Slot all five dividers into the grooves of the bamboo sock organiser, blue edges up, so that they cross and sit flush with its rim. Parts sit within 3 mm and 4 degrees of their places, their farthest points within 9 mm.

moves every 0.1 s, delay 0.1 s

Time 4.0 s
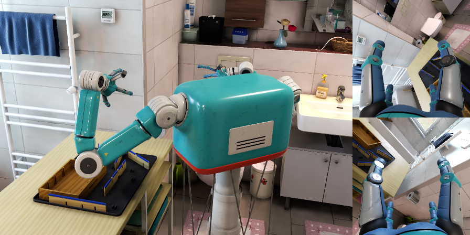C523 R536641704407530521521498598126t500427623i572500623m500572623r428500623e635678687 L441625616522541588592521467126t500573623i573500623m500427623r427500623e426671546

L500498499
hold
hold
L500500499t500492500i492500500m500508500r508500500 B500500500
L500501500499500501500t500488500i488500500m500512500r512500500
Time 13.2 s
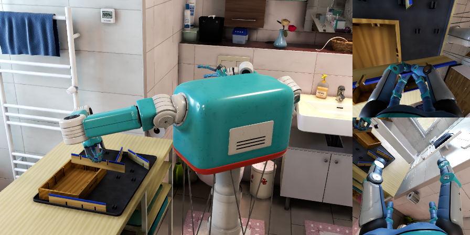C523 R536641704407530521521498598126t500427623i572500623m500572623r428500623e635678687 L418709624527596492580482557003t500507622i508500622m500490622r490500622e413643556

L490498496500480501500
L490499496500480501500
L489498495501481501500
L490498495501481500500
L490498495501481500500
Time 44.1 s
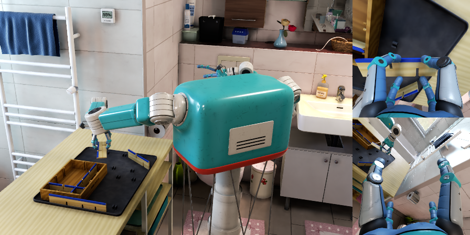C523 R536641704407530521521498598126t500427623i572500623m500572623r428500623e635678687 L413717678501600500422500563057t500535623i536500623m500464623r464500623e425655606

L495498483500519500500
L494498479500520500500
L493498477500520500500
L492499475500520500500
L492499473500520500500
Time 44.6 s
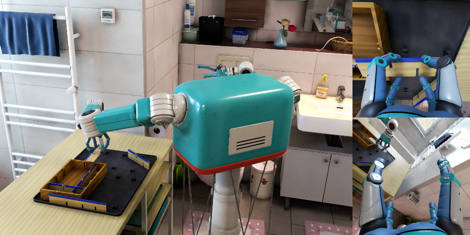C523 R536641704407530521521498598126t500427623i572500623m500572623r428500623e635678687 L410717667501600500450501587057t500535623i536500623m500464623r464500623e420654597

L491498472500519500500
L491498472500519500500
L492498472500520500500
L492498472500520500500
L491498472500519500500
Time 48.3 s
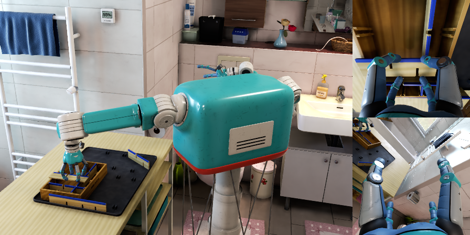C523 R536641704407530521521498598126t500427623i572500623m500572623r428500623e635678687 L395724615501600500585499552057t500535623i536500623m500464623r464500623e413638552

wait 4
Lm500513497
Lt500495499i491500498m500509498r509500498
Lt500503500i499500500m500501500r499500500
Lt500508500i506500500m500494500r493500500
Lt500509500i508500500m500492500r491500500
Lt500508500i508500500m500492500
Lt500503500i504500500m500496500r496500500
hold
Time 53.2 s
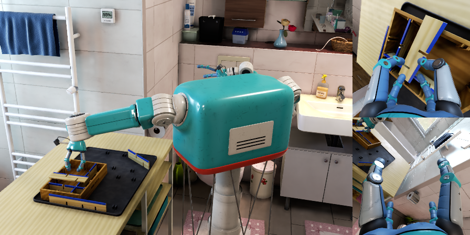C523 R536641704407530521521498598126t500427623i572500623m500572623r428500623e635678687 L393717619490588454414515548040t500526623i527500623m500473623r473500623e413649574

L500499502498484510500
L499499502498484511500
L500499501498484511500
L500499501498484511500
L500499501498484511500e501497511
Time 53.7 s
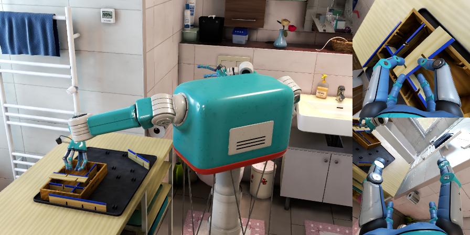C523 R536641704407530521521498598126t500427623i572500623m500572623r428500623e635678687 L392717620488583446401497517040t500526623i527500623m500473623r473500623e415652580

L500499501499484512500
L499498501499485513500e501496510
L500499501499485512500
L500499501499485512500e502498511
L501499500499485513500e501496511
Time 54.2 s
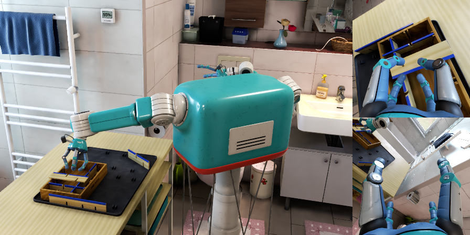C523 R536641704407530521521498598126t500427623i572500623m500572623r428500623e635678687 L392717621486579440404475489040t500526623i527500623m500473623r473500623e416650586

L500498500499485513500
L500499500499486513500e502498510
L500499499499488511500
L500499500499490509500e502498508
L501499499499494505500
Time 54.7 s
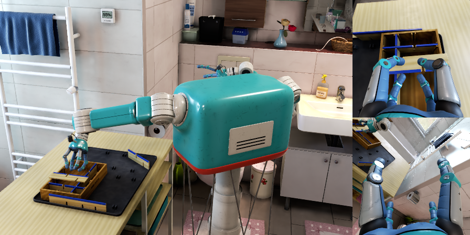C523 R536641704407530521521498598126t500427623i572500623m500572623r428500623e635678687 L392717621485574435416456469040t500526623i527500623m500473623r473500623e416649590

L501498500500498502500
hold
L500499499
hold
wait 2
L499501500
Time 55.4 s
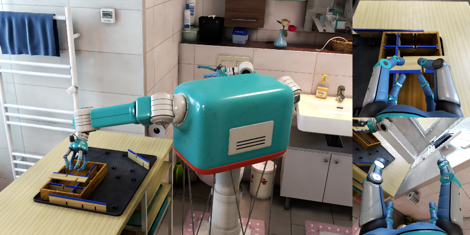C523 R536641704407530521521498598126t500427623i572500623m500572623r428500623e635678687 L392717621485573434418453466040t500526623i527500623m500473623r473500623e416648591

L498503500500499501500
L499506500
L500508500
L500510499
L500511498500500500500
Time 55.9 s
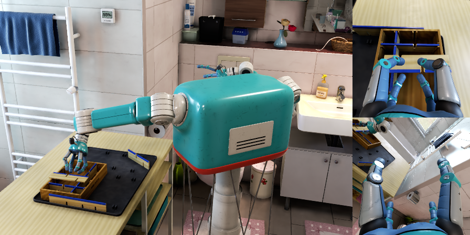C523 R536641704407530521521498598126t500427623i572500623m500572623r428500623e635678687 L391721621485573433419452466040t500526623i527500623m500473623r473500623e418651593

L500510496
L500507495
L499504493
L498503492
L498501492
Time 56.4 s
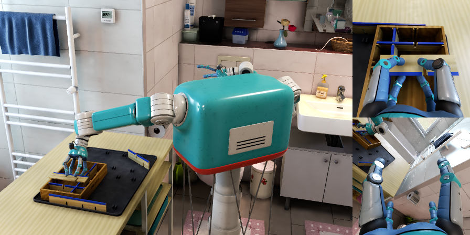C523 R536641704407530521521498598126t500427623i572500623m500572623r428500623e635678687 L391726618485573433419452466040t500526623i527500623m500473623r473500623e418653592

L498498492
L499494494
L500492496
L500491498
L500491499
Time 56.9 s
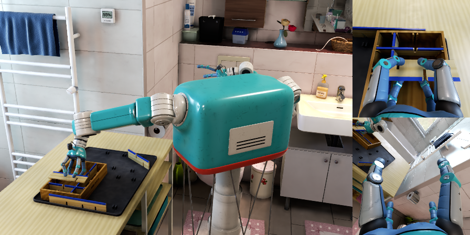C523 R536641704407530521521498598126t500427623i572500623m500572623r428500623e635678687 L390723616485573433419452466040t500526623i527500623m500473623r473500623e416651589

L500491499
L500491499t500495500i496500500m500504500r504500500
L500492499t500494500i495500500m500505500r505500500
L500494499t500494500i495500500m500505500r505500500
L500496499t500494500i495500500m500505500r506500500
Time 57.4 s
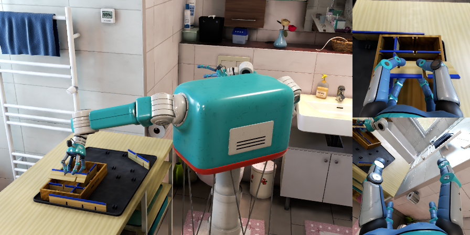C523 R536641704407530521521498598126t500427623i572500623m500572623r428500623e635678687 L390720616485573433419452466031t500521623i523500623m500477623r477500623e415649587

Lt500494500i495500500m500505500r506500500
Lt500494500i495500500m500505500r506500500
Lt500494500i495500500m500505500r506500500
Lt500494500i495500500m500505500r506500500
Lt500494500i495500500m500505500r506500500
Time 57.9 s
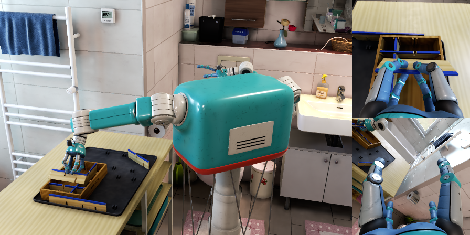C523 R536641704407530521521498598126t500427623i572500623m500572623r428500623e635678687 L390720615485573433419452466015t500512624i516500623m500484623r484500624e415649587

Lt500494500i494500500m500505500r506500500
Lt500494500i494500500m500506500r507500500
Lt500499499i494500500m500506500r501500499
Li494500499m500501499
Lt500496498i498500499m500503498r506500497
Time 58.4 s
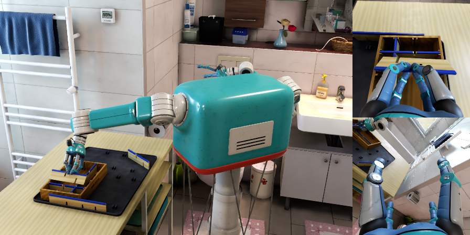C523 R536641704407530521521498598126t500427623i572500623m500572623r428500623e635678687 L390720615485573433419452466008t500509625i510500624m500488625r487500625e415649587

Lt500486493i486500491m500516491r520500490
L501498500t500477487i474500481m500528481r532500479
L501495501501500500500t500473480i467500471m500535471r538500469
L502490502504500499500m500533472r536500470
L503481505509500497500i468500472m500532473
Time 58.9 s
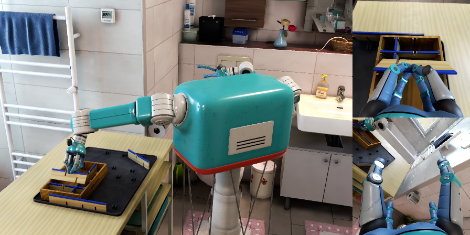C523 R536641704407530521521498598126t500427623i572500623m500572623r428500623e635678687 L391718616485575435419453465002t500507624i508500623m500491623r490500624e415647586

L506475508514500495500
L507477511517500494500
L508485513518500494500
L508493514519500494500
L508497514519500494500
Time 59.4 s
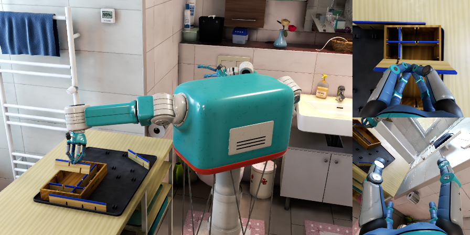C523 R536641704407530521521498598126t500427623i572500623m500572623r428500623e635678687 L394710623493592461415474454002t500507624i508500623m500491623r490500624e412639575

L508498514519500493500
L508499514519500493500
L507501512518500494500
L506502509516499495500
L504502506511499496500
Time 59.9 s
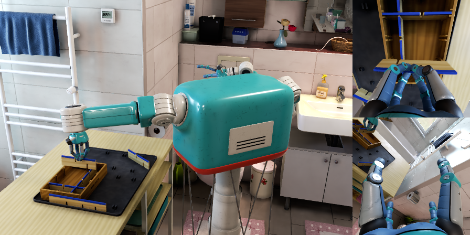C523 R536641704407530521521498598126t500427623i572500623m500572623r428500623e635678687 L398711631504600493414500449002t500507624i508500623m500491623r490500624e411637566

L502502503506500498500
hold
hold
L500499499
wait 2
L497501499501498496500
L494503498502496493500i468501472m500532474r535501471
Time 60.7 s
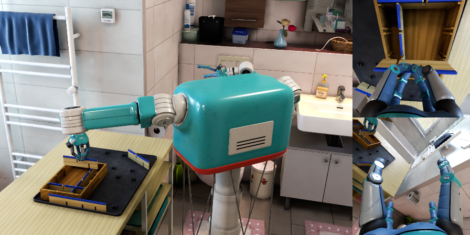C523 R536641704407530521521498598126t500427623i572500623m500572623r428500623e635678687 L399712632506600498414505449002t500507624i508500623m500491623r490500624e411638564

L496504498
L499503499501499498500
L501504500500500499500
L500506500
L498505500500500501500
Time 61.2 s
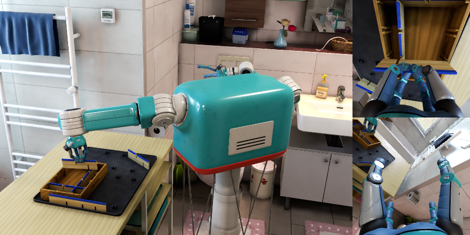C523 R536641704407530521521498598126t500427623i572500623m500572623r428500623e635678687 L398715632513599500417511446002t500507624i508500623m500491623r490500624e412640565

L497503500
L498502499501500503500
L501504498501500505500i468501471r535501471
L503505498501500506500i468501471r535501471
L504504498501500506500i468501471r535501471
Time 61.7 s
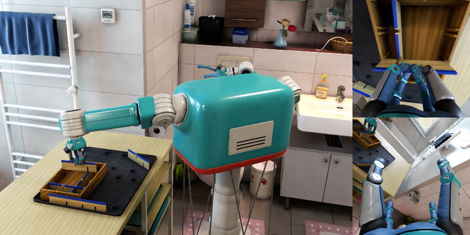C523 R536641704407530521521498598126t500427623i572500623m500572623r428500623e635678687 L397717632508600502416507446002t500507624i508500623m500491623r490500624e412640564

L503504498i468501472r535501472
L502503498i468501472r535501472
L502503499i468501471r535501471
L501502499i468501471r535501471
L501501499500500500500t500474480i468501471r535501471
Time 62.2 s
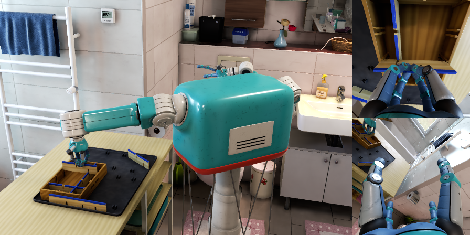C523 R536641704407530521521498598126t500427623i572500623m500572623r428500623e635678687 L398719632503600502416504446002t500507624i508500623m500491623r490500624e412640563

Li468501471r535502471
Li468502471r535502471
Li468502471r535502471
L501501499i468502471r535502471
L501503499i468502471r535502471
L501505499i468502471r535502471
L501508499499500501500i468502471r535502471
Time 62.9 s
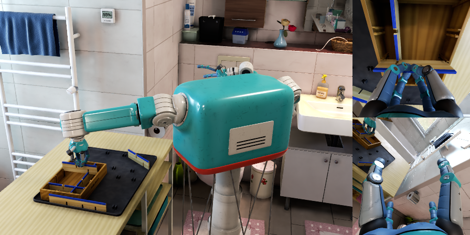C523 R536641704407530521521498598126t500427623i572500623m500572623r428500623e635678687 L398719632503600503416504446002t500507624i508500623m500491623r490500624e412641563

L501510499i468502471r535502471
L500511499i468502471r534502471
L501511498i468502471r535502471
L501511498i468502471r535502471
L501510498i468502471r535502471
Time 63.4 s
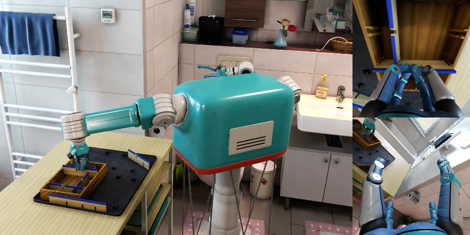C523 R536641704407530521521498598126t500427623i572500623m500572623r428500623e635678687 L398724632502600502416503446002t500507624i508500622m500491623r490500624e412644565

L501510498i468502471r535502471
L501509498i468502471r535502471
L501509498i468502471r535502471
L500509498i468502471r535502471
L500510498i468502471r534502471
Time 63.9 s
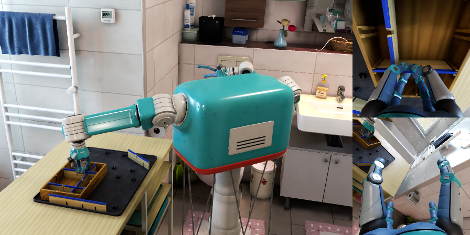C523 R536641704407530521521498598126t500427623i572500623m500572623r428500623e635678687 L398728632502600502416503446002t500507624i508500622m500491623r490500624e413646565

Lt500479486i474502480m500525482r528502480
L500507498t500493496i490501495m500510495r511501495
L501503498t500501500i501500500m500499500r499500500
Lt500502500i502500500m500498500r498500500
L500503499t500503500i503500500m500497500r497500500
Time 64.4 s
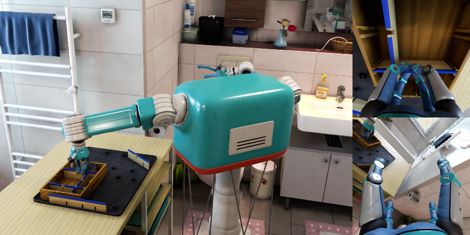C523 R536641704407530521521498598126t500427623i572500623m500572623r428500623e635678687 L398728632502600502416503446007t500509624i509500623m500488623r488500624e413646565

Lt500504499i504500499m500497499r497500499
Lt500508499i508500500m500494500r495500499
Lm500493500
Lt500504500i503500501m500496501
Lt500501500m500501500r500500499
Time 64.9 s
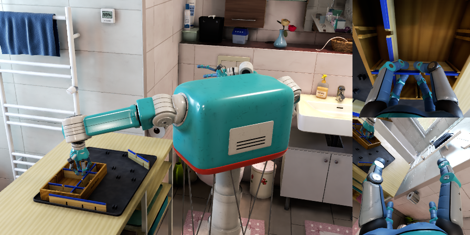C523 R536641704407530521521498598126t500427623i572500623m500572623r428500623e635678687 L398729631502600502416503446021t500516623i516500623m500482623r483500623e413646565

Lt500499500r501500500
L501498499
L501494499
L500489500t500505500i505500500m500496500r496500500
L500478501t500506500i506500500m500494500r495500500
L502470501
L507470503501501500500
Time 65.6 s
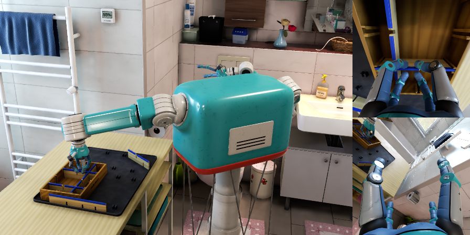C523 R536641704407530521521498598126t500427623i572500623m500572623r428500623e635678687 L398722632502600502416503446027t500521623i520500623m500480623r480500623e412642564

L514476508501503501500
L524485515502505502500
L534494521503508503500
L542499526504511504500
L546500529505514505500
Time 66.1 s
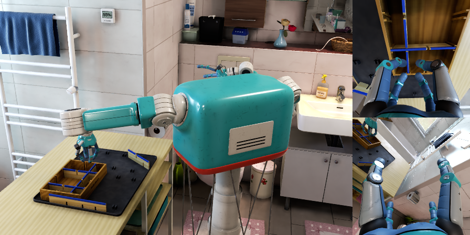C523 R536641704407530521521498598126t500427623i572500623m500572623r428500623e635678687 L409714639498600506411501454030t500522623i522500623m500478623r479500623e412641567

L548500529505516507500
L548499529505516508500
L549499530505516508500
L549500529504516508500e510515536
L548502529504516509500e513515539
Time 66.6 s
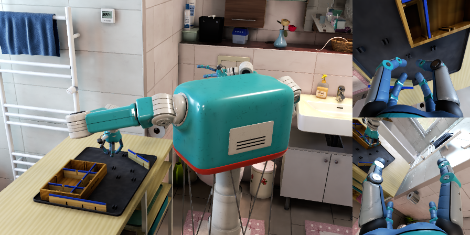C523 R536641704407530521521498598126t500427623i572500623m500572623r428500623e635678687 L434714656488598516402491481030t500522623i522500623m500478623r479500623e415649583

L547504529503514508500e517517540
L543506526502511507500e519517538
L536508522502509505500
L525510515501506503500
L516509509501503502500
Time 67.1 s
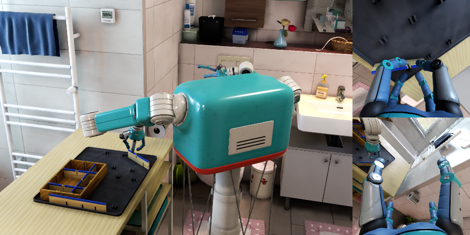C523 R536641704407530521521498598126t500427623i572500623m500572623r428500623e635678687 L454717670480595524402479501030t500522623i522500623m500478623r479500623e422656599

L508507503
L503505501
hold
L500500499
hold
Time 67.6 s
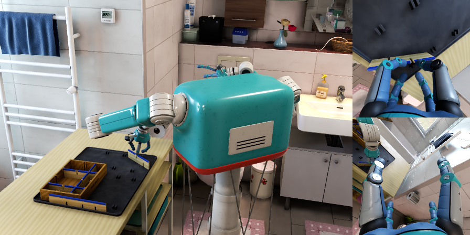C523 R536641704407530521521498598126t500427623i572500623m500572623r428500623e635678687 L458721673479594525403477503030t500522623i522500623m500478623r479500623e425660602

hold
hold
L500504498500500501500
L500509497t500496500i496500500m500504500r505500500
L500515498t500495500i495500500
L500518498t500495500i495500500m500504500r506500500
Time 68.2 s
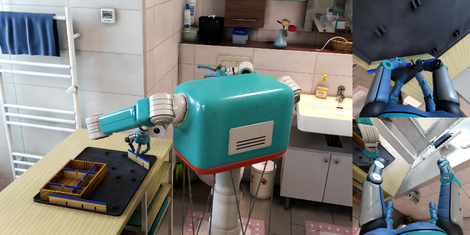C523 R536641704407530521521498598126t500427623i572500623m500572623r428500623e635678687 L458723672478594525403476503029t500521623i521500623m500479623r479500623e425661602

L500514499501500501500t500495500i495500500m500505500r506500500
L500508499t500495500i495500500m500505500r506500500
Lt500495500i495500500m500505500r506500500
Lt500495500i494500500m500505500r506500500
Lt500495500i494500500m500505500r506500500
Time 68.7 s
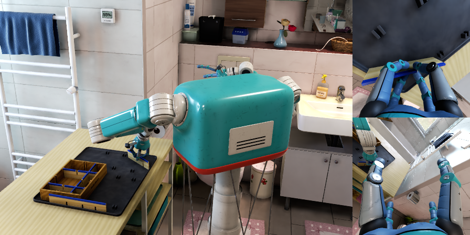C523 R536641704407530521521498598126t500427623i572500623m500572623r428500623e635678687 L458730672477594526403476503014t500513623i514500623m500485623r488500624e427664601

Lt500500499i494500500m500505500r501500499
Lt500501500i499500500m500505500
Lt500493497i491500495m500508496r512500494
Lt500483491i478500485m500520486r525500485
L500495500t500475483i468500473m500530474r534500473
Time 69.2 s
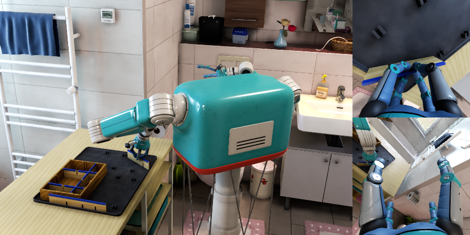C523 R536641704407530521521498598126t500427623i572500623m500572623r428500623e635678687 L458730672477594526403476503007t500511623i510500624m500490624r491500623e427664601

L501490500t500475482i467500471m500531473r534500471
L501478500m500530474
L500466500t500477483
L499460499500500499500e491479502
L497462497e490478500
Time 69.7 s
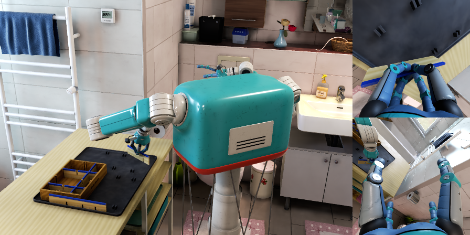C523 R536641704407530521521498598126t500427623i572500623m500572623r428500623e635678687 L458719672477594526403476503004t500509623i509500623m500491622r492500623e424658602

L490472491500499500500
L481485483500497500500
L470493475499495499500
L462497468499493499500
L458498465499490499500
